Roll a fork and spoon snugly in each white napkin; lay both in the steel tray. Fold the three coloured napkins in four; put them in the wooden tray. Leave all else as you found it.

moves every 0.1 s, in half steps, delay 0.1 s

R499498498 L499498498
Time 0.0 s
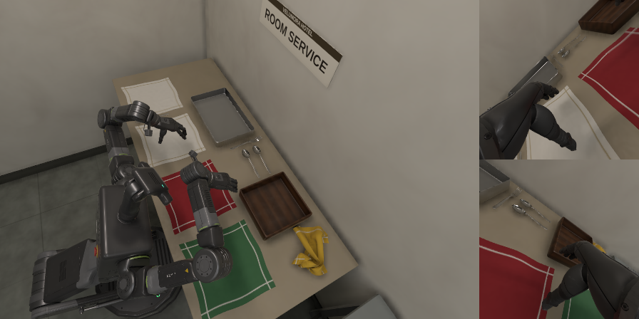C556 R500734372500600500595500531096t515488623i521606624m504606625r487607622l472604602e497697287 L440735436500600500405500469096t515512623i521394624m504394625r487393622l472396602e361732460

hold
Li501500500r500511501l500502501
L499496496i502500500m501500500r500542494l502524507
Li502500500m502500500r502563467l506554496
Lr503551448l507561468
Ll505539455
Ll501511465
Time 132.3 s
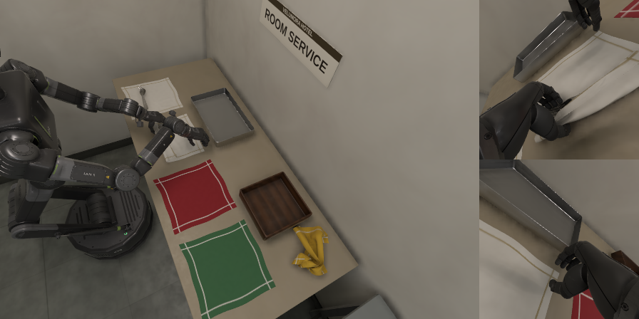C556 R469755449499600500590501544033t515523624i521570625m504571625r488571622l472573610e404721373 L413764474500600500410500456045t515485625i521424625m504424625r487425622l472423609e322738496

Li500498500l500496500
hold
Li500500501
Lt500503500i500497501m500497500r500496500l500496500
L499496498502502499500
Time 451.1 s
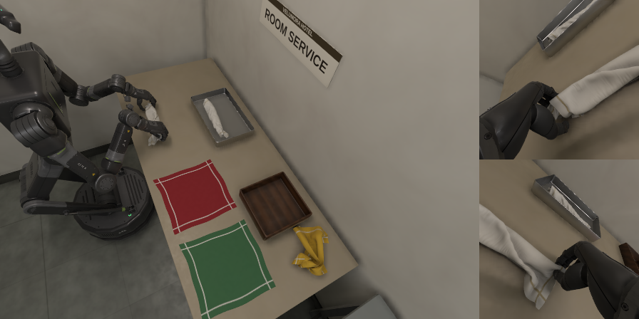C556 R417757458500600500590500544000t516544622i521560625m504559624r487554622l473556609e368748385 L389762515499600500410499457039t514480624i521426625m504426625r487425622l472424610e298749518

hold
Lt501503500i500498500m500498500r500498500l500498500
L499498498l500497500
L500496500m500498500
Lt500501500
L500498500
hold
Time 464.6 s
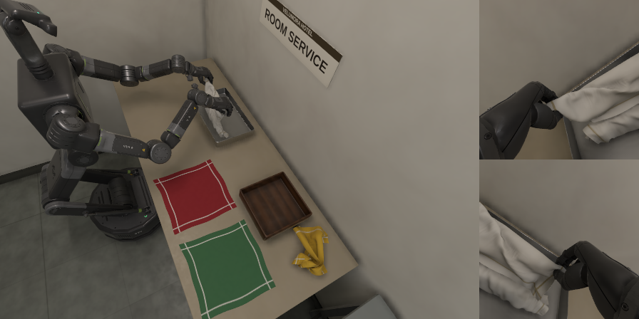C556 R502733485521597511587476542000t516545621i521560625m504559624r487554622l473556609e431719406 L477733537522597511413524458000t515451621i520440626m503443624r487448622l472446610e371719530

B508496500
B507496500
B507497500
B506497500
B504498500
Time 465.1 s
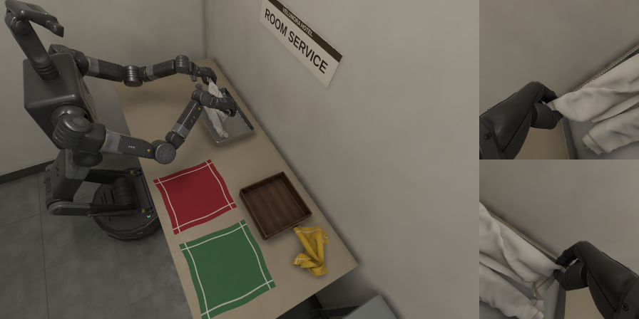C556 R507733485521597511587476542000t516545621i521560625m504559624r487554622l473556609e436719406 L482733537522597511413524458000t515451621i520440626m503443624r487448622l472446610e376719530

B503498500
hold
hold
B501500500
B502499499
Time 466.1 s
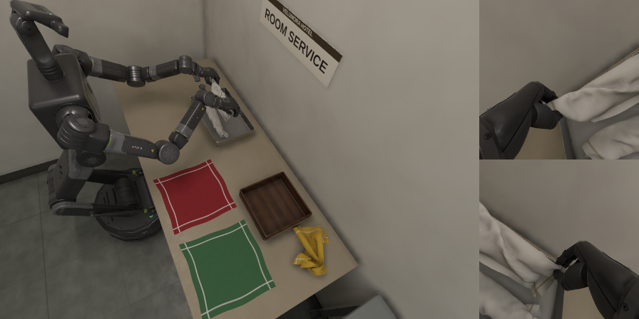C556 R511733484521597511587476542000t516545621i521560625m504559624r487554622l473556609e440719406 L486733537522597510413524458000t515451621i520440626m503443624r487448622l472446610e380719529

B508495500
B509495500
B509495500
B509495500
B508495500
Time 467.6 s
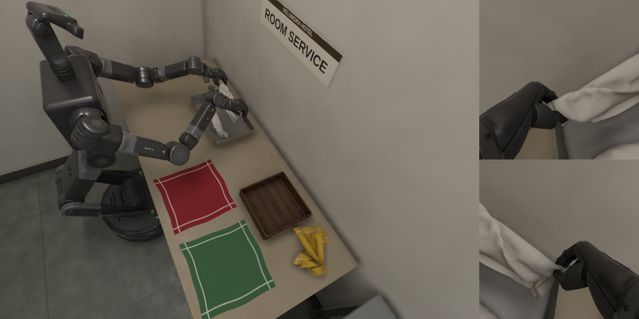C556 R522733483521597511587476542000t516545621i521560625m504559624r487554622l473556609e450719405 L496733536522597510412524458000t515451621i520440626m503443624r487448622l472446610e390719529

hold
R506510507502500493500 L506512507503500495500
R512524515505500488500 L512526513506498490500
R517540516507500488500 L517542516505498488500
R522544513507500488500 L522546513505500486500
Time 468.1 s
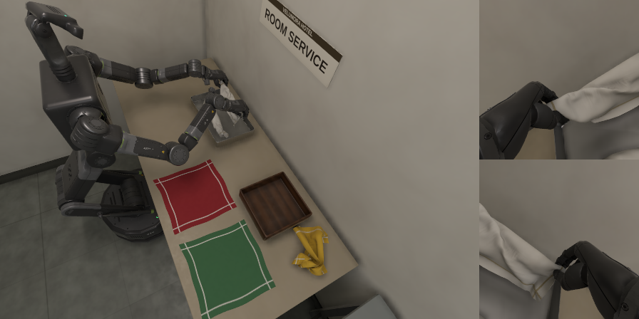C556 R524737486526596513586471542000t516545621i521560625m504559624r487554622l473556609e449720405 L499737538526596513414529458000t515451621i520440626m503443624r487448622l472446610e390721528

R522548511505500488500 L521550509505500488500
R519550509505500488500 L519548507506500490500
R514544506 L512542507
R507534502 L507536504
R500524500501500502500 L501524502
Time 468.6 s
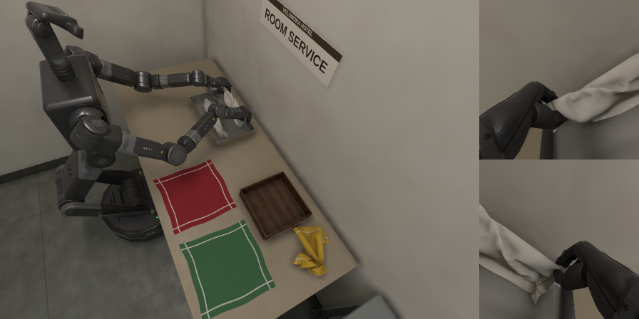C556 R530750488534593516583462540000t516545621i521560625m504559624r487554622l473556609e446724407 L504750540533593516416537460000t515451621i520440626m503443624r487448622l472446610e389724525

R495520497499500504500 L495518497499500502500
R490514494496500507500 L488512495496500507500
R483514492493500512500 L485512492495500512500
R481512491490500517500 L481512493492500517500
R481512491489500522500 L481512491487500522500
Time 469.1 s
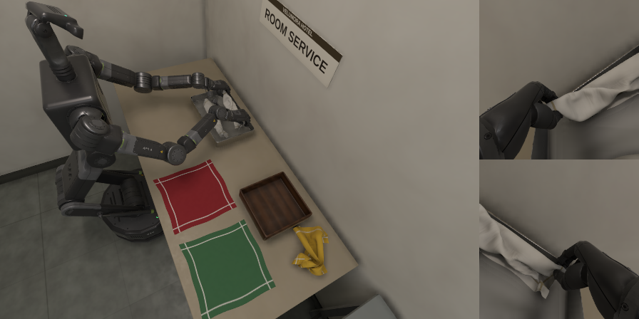C556 R527755487527595513586470542000t516545621i521560625m504559624r487554622l473556609e445724408 L502755539527595513414530459000t515451621i520440626m503443624r487448622l472446610e389725524

R483512490487500527500 L481512493487500527500
R483512490485500529500 L483514492486500531500
R483512490486500531500 L483512490486500531500
R483512492486500531500 L483512490485500529500
R483510492487500528500 L481510491487500528500
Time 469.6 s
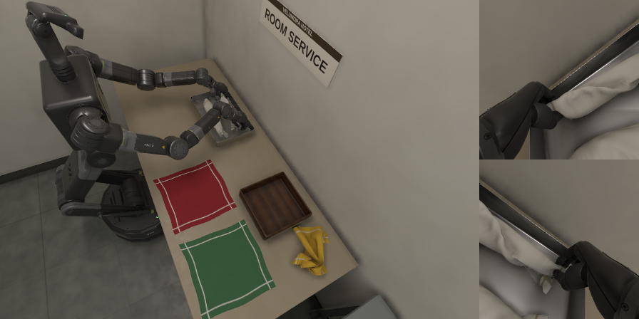C556 R522760485502600501590498544000t516545621i521560625m504559624r487554622l473556609e448719412 L497759537502600501410502456000t515451620i520440626m503443624r487448622l472446610e394719524

R483508492487500527500 L483508492488500526500
R488506493489500522500 L488506493489500522500
R490504494490500517500 L491504496491500519500
R490502494494500514500 L490502494494500514500
R491500496496500509500 L491500496496500509500
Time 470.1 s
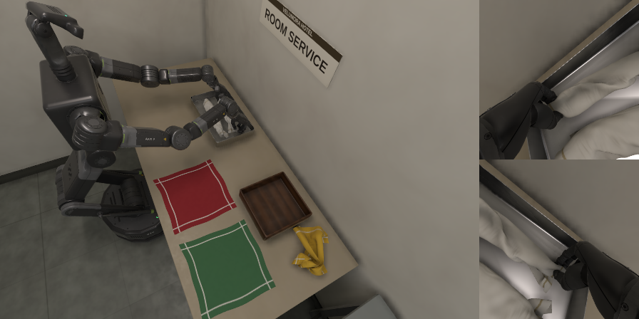C556 R518762483482598491588521543000t516545621i521560625m504559624r487554622l473556609e451711419 L493762535481598491412479457000t515451621i520440626m503443624r487448622l472446610e401711521

R493498498497500505500 L493500498497500505500
L498496499
hold
hold
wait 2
R499496498m500493498 L498496499
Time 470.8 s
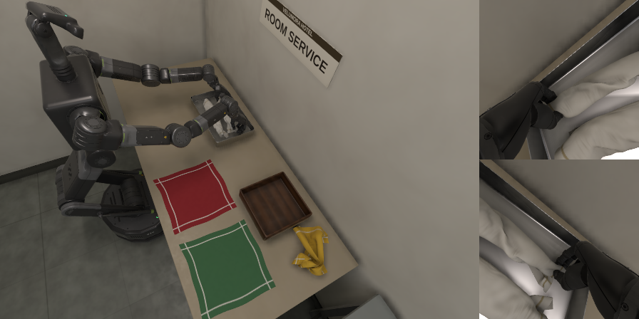C556 R517762483478597489587524542000t516545621i521560625m504559624r487554622l473556609e451708421 L492762535478597489413476458000t515451621i520440626m503443624r487448622l472446610e403709521

Rt501515493i499486495m500495499r500502500l500502500 Lt502488494i500517494m501504499r500498500l500498500
R498494499t500499500i500496498m500501500r500506500l500506500 L498494499t500505501i501506497m501498500r500493500l500495500
R498494499t499490503i500501500m500502501r500507500l500507500 Lt499513504i501502499m500498501
R498492499t499482503i501507500m500508501r500508500l499510500 L498492499t499521504i500495499m500491501r500489500l500493500
R498492499t499486503i500504501m500503501r500503500l500503500 L498492501t500516503i500497500m500496501r500497500
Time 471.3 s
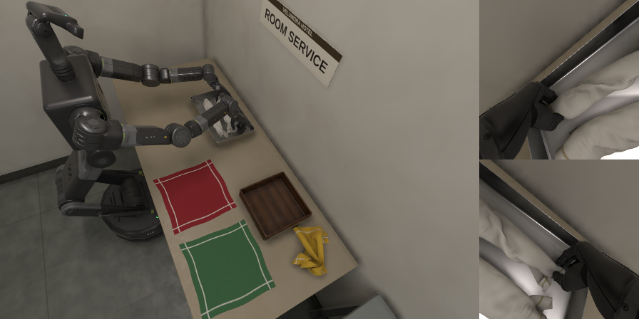C556 R518762482478597489587524542006t516539623i521560625m504560625r487560622l473563609e451708421 L492762534478597489413476458002t515459623i521442625m504442625r487441622l472441610e403709521

R498490499t500489500i500507500m500506500r500507500l500506500 L498490501t500511501i500493500m500493500r500494500l501493500
R498490499t500499500i500501500m500501500r500503500l500501500 L498490499t500502500i500498500m500499500r500499500l500496500
R498488499t500496500i500506500m500506500r500507500l500507500 L498488499t500505500i500493500m500494500r500493500l500492500
R498486499t500499500i500502500m500502500r500502500l500502500 L498486499t500501500i500498500m500498500r500497500l500496500
R498480499t500494500i500507500m500507500r500507500l500507500 L498480499t500506500i500493500m500493500r500493500l500492500
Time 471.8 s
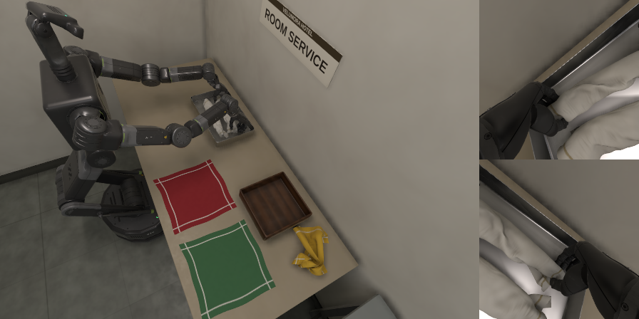C556 R518760482478597489587524542027t515526625i521568626m504568625r487568622l472570609e451708421 L492760535478597489413476458025t515473625i521433625m504433625r487433622l472431610e403709521

R498470499t500490500i500509500m500510500r500510500l500509500 L496472499t500510500i500490500m500490500r500489500l500489500
R495452497503500495500l500509500 L493454498503500495500t500510500i500490500m500490500
R490436494506500490500i500505500 L490436494506500490500
R483432490505500488500e507514465 L483430492506500490500e480510524
R475434486505500488500 L478432487506500490500
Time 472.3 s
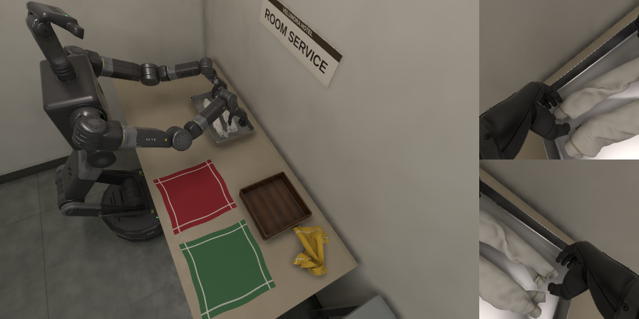C556 R517749482483598492588519543047t515516625i521578626m504578626r487579622l472580609e452709418 L491749534483598492412481457047t515484625i521422625m504422625r487422622l472420610e401710523

R468440482506500490500 L469440484506500490500
R459446478506500490500 L459446478505500488500
R449456474506500490500e496526455 L449456474505500488500e460522534
R443468472506500490500e501522444 L440468471505500488500e454520537
R438478469504500491500e497522443 L436478470506500490500
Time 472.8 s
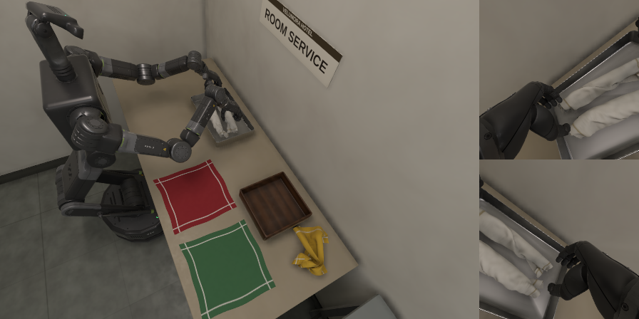C556 R507735477493600497590507543048t515516625i521578626m504579626r487579622l472581609e452716406 L482735529493600497410493456047t515484625i521422625m504422625r487421622l472420610e392716530

R436486470504498491500 L437486467504500491500
R441492473504498491500 L444492470504500491500
R452496476504500493500 L452496476504500493500
R464498481503500495500 L462498483503500495500
R473500487501500498500 L473498487
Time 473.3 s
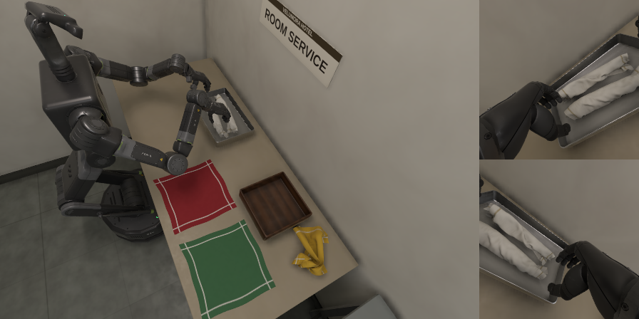C556 R493733470502600501590498544048t515516625i521578626m504579626r487579622l472581609e449723394 L467732522502600502410503456047t515484625i521422625m504422625r487421622l472420610e381723535

R486498494 L486498494500500500500
L495498497
R499498498500500500500
hold
hold
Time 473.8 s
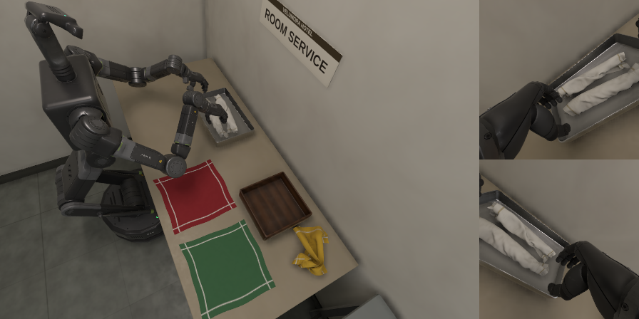C556 R491733469503600501590497544048t515516625i521578626m504579626r487579622l472581609e448724392 L465733521503600502410503456047t515484625i521422625m504422625r487421622l472420610e379725535

B499495500
B497487500
B494477500
B492469500
R500498492 B490460501
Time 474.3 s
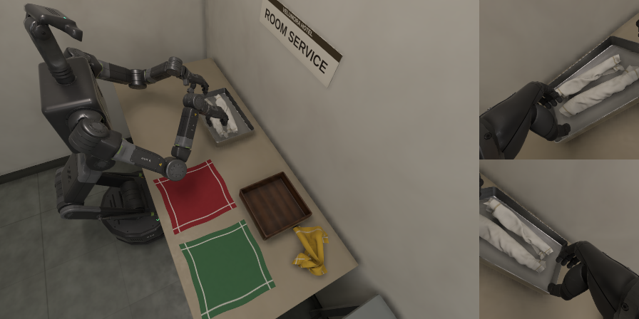C556 R492733463503600501590497544048t515516625i521578626m504579626r487579622l472581609e449725387 L466733515503600501410503456047t515484625i521422625m504422625r487421622l472420610e380725530

B488453501
B487447501
B486442500
B484438501
B483435501
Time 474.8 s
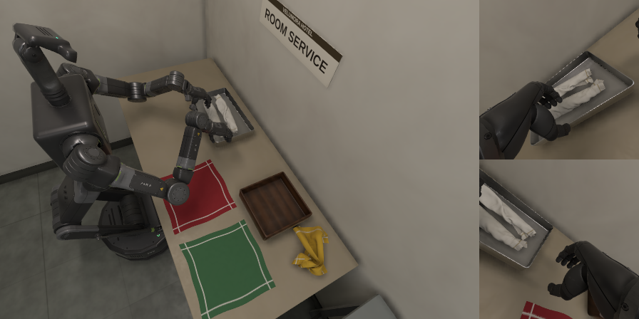C556 R498733435503600501590497544048t515516625i521578626m504579626r487579622l472581609e454725361 L472733487503600501410503456047t515484625i521422625m504422625r487421622l472420610e385725504

B483433501
B484433500
B484435500
B484436501
B485441501
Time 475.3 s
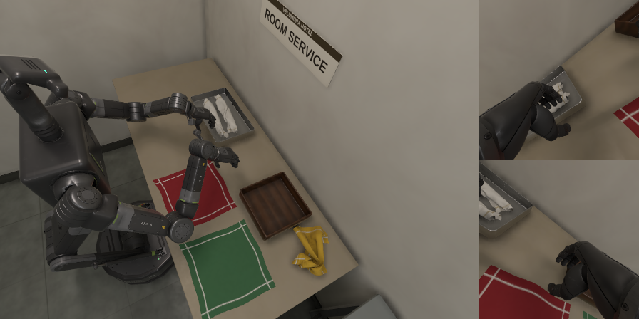C556 R505733399503600501590497544048t515516625i521578626m504579626r487579622l472581609e462724325 L479733451503600502410503456047t515484625i521422625m504422625r487421622l472420610e392725469

B486446501
L495498504499500498500 B488452500
B490459501
B492467500
L499500504 B493475500
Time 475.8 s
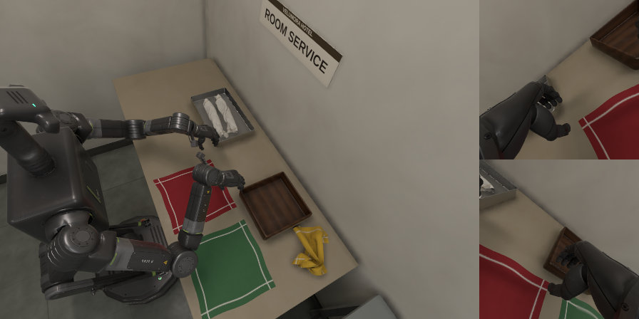C556 R511733373503600502590497544048t515516625i521578626m504579626r487579622l472581609e468724298 L485732425503600502411504455047t515484625i521422625m504422625r487421622l472420610e397725441

B496485500
B498494500
hold
hold
hold
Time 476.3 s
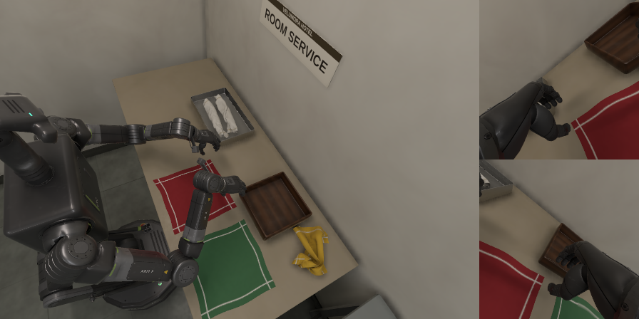C556 R511733368503600501590497544048t515516625i521578626m504579626r487579622l472581609e469724290 L486733420503600502411504455047t515484625i521422625m504422625r487421622l472420610e399725433

hold
hold
hold
hold
hold
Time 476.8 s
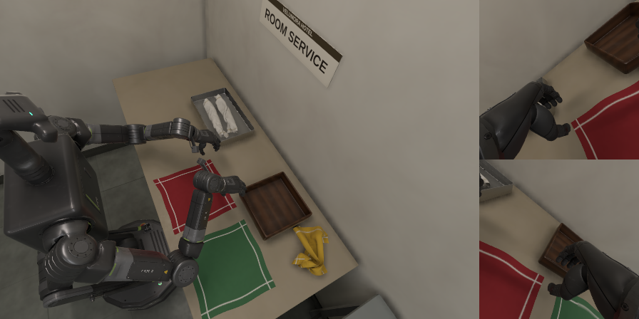C556 R512733367503600501590497544048t515516625i521578626m504579626r487579622l472581609e469725290 L486732419503600502411504455047t515484625i521422625m504422625r487421622l472420610e399725433

R488500493t500502500i500498500m500498500r500498500l500498500 L486500495t500498500i500502500m500502500r500502500l500501500
R475504484m500497500 L472504489
R462508475r500498500 L456508485t500494499m500501500l500502500
R454512469t500501500m500499500r500498500l500499500 L447512479t500499500i500502500m500501500r500502500l500501500
R447520465i500499500m500499500r500499500 L438520478m500501500l500501500
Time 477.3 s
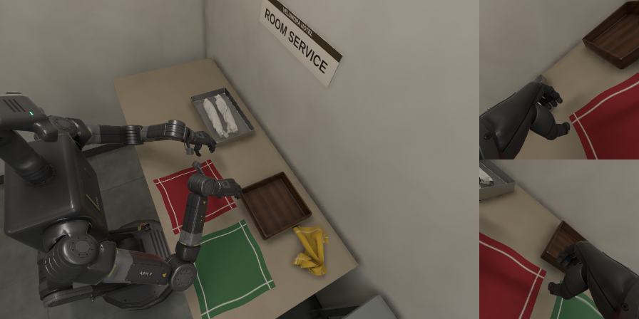C556 R506734364503600502590496544044t515517625i521576626m504576625r487577622l472579609e468727287 L479734417504600502411504455042t515481624i521424625m504423625r487423622l472421610e395727433

R439528461499500502500t500501500r500499500l500499500 L431528475t500501500m500502500l500501500
R440536463i500499500 L430536473
R445542465t500501500i500499500r500499500l500499500 L433542475m500499500r500501500
R448550471t500501500i500499500m500499500 L442550477i500501500m500501500l500501500
R455554473t500501500r500499500l500499500 L449556481501502502500i500500501m500500501
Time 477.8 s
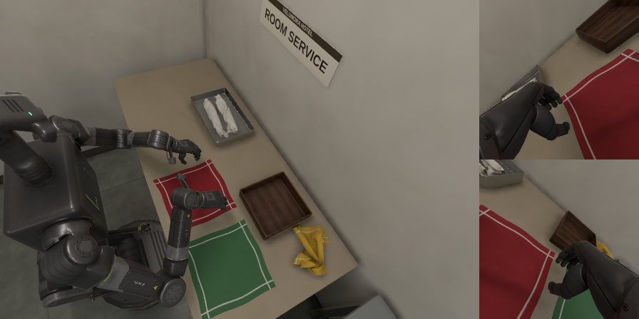C556 R491743355502600501590497544042t515518625i521575626m504575625r487575622l472578609e459734276 L462743411504600502411504455041t515481624i521425625m504425625r487425622l472422610e381735433

R468556480t500501500i500499500 L463556485t500496500i500502500m500502500l500501500
R480552489501502502500t500502500r500499500l500499500 L476552490t500499500r500501500
R490542494i500499500m500499500 L488542495t500496499i500503499m500502499l500501500
R497528497e492502488 L496530499t500501500i500501500m500501500
R498516499 L498516501i500499500e489498505
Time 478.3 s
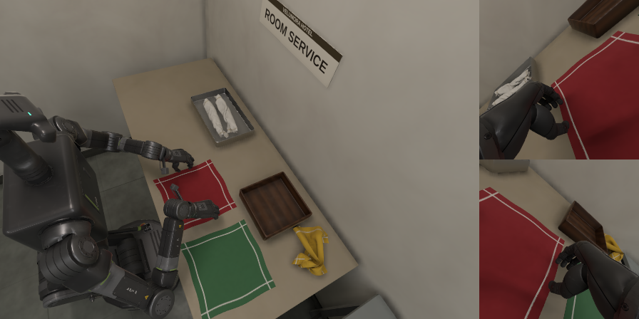C556 R485757351502600501590498544039t515520625i521574626m504574625r487574622l472577609e450738268 L455756408503600502410504456036t515478624i521428625m504427625r487426622l472423610e368739432

Li500499500
hold
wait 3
R502498501 L502500499
hold
L502498501
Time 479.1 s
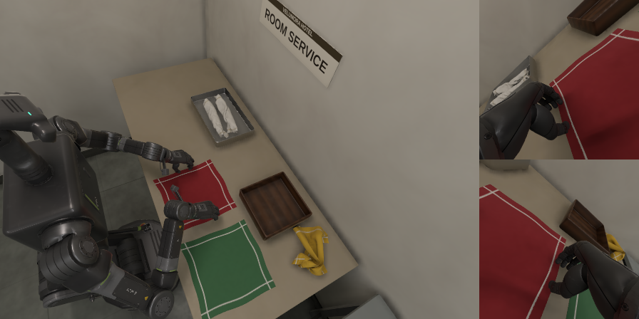C556 R485758351502600501590498544038t515520625i521574626m504573625r487574622l472576609e450738267 L455758408503600502410503456038t515480624i521427625m504427625r487426622l472424610e367739432

hold
L500498500
hold
R500502500 L499504498
R499510502 L499512498
R499518502 L498518499
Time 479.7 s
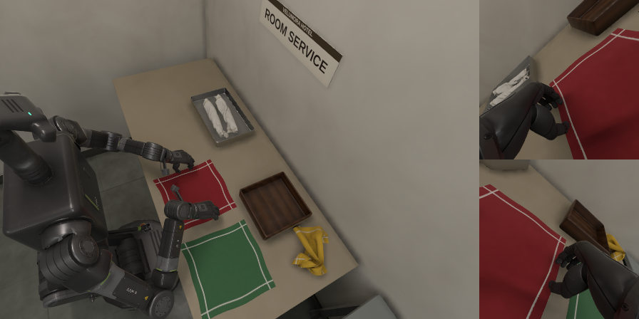C556 R485758351502600501590498544038t515520625i521574626m504573625r487574622l472576609e450738267 L455759408503600502410503456038t515480624i521427625m504427625r487426622l472424610e367739432

R498520501 L498518499
R498520501 L498518499
R498520501498500501500 L499520498
R500514500 L500516500499500498500
R500506500
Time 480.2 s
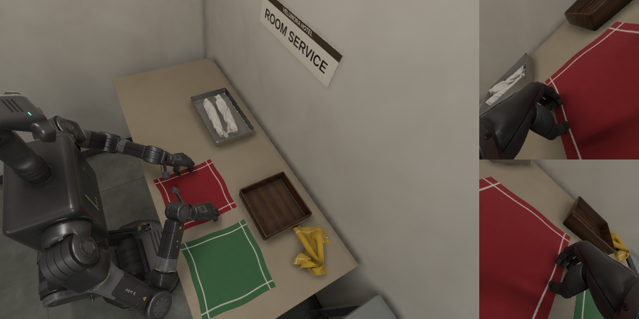C556 R485764351501600500590499544038t515520625i521574626m504573625r487574622l472576609e448739266 L455764408503600502410503456038t515480624i521427625m504427625r487426622l472424610e364740431

R500500500
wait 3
Rt500500499
R500502500 L500502500
R500504500 L500504500
R500504500 L500506500t500500501
hold
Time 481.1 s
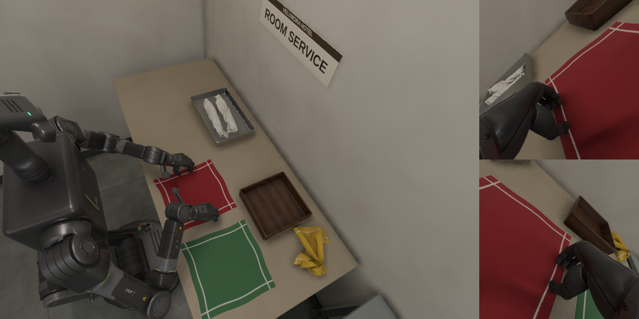C556 R485764351501600500590499544038t515521624i521574626m504573625r487574622l472576609e448739266 L455764408504600502410504456038t515480624i521427625m504427625r487426622l472424610e364740431

R500506500t500499501 Lt500500501
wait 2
R502508499
hold
R502506499t500501500i500498500m500498500r500498500l500497500 Lt500499500i500502500m500502500r500502500l500502500
Rt500506499i500496499r500493500l500493500 Lt500495499i500501500m500501500r500506500l500506500
Rt501512498i500493499m500497499 L501506502t501490498i500503499m500502499
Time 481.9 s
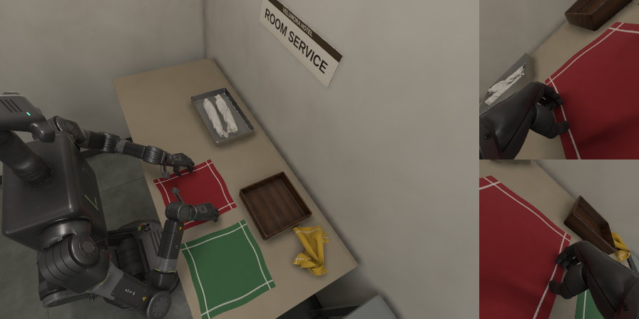C556 R485764351501600500590499544038t515521624i521573626m504573625r487574622l472576609e448739266 L455764408504600501410504456037t515479625i521427625m504427625r487426622l472424610e364740431

Rt501516497i500492499m500496499 Lt500499500i500501500m500501500r501500500l501500500
Rt501515497i500493499m500495499r500497500l500497500 L502504501500500500500t500499500i500501500m500502500r500499500l501500500
R500506500t501512497i500493498m500495499r500497500l500497500 Lt500501500i500499500m500500501r500502500l500502500
Rt499489503i500505501m500501501r500503500l500502500 L500506500t500493499i500503500m500502500r500504500l500504500
Ri500508502 Lt501487497i500506499m500503499
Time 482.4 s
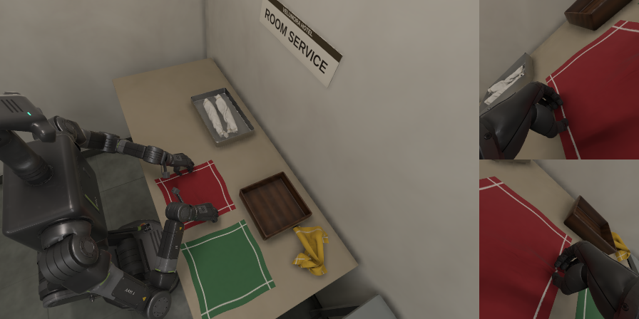C556 R485765352502600501590498544011t516539621i521563624m504567624r487566622l472568609e447740266 L455764408503600501410503456030t515474624i521429625m504430625r487430622l473429610e364740431

R500500500i500510502m500504502 L500498500t501486497i500507499
Rt499490502i500506502r500501500 L502498501t501490498i500506499m500504499r500502500l500502500
Rt500491501i500503501m500502501 Lr500503500l500503500
Rt500492501i500499500 Lt500497500i500503500m500503500r500503500l500503500
Rt500493501i500499499m500501500 Lt500497499i500503500m500503500r500503500l500503500
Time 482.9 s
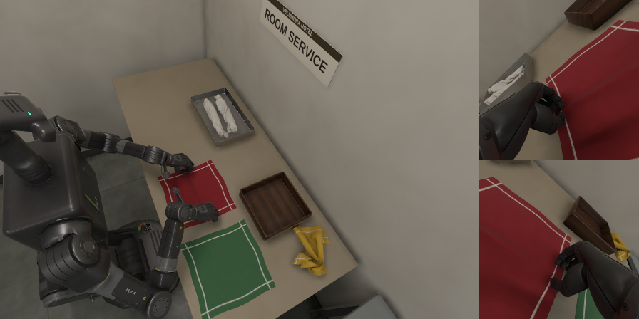C556 R485764352502600501590498544029t515527624i521571626m504570626r487570622l472571609e448739266 L455765408503600501410503456009t516460621i521437624m504434624r488435622l473433610e364740431

Ri500498499m500499500r500499500 Lt499509503i500498501m500501501r500501500
Li500496501m500498501r500502500l500502500
Rt500499500r500497500l501498500 L500502500t500500501i500501500m500501500r500502500l500502500
R499506498t500506499i500498500m500498499r500495500l501495500 L500506500t501487496i500507499m500503499
Rt501509498i500496499m500498499 L500508500t502483494i500508498m500504498
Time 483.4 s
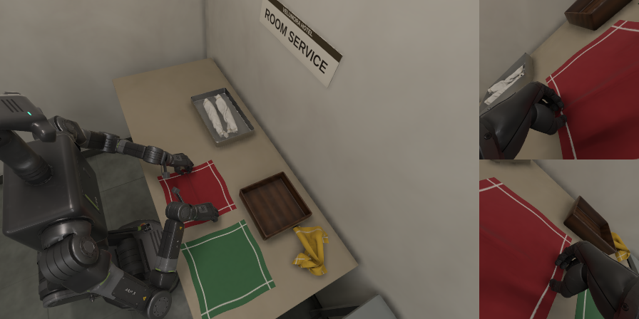C556 R485764352501600501590499544030t515524624i521569625m504569626r487569622l472571609e448739266 L455765408504600501410504456015t515465623i521436625m504435625r488438622l472437610e364740431

R500506500l500497500 L500508500t501489496m500503499r500502500l500502500
R502506499i500498500m500499500 Lt500497499i500502499
Rt500501500r500499500l500499500 L500506500t500500501i500500501m500500501
R500506500t500498501i500501501 L500508500t500502501i500499501
Rr500499500l500498500 Lt500503501m500499501r500501500
R500508500t499497501r500498500 Lt500503501i500498501m500499501r500502500l500501500
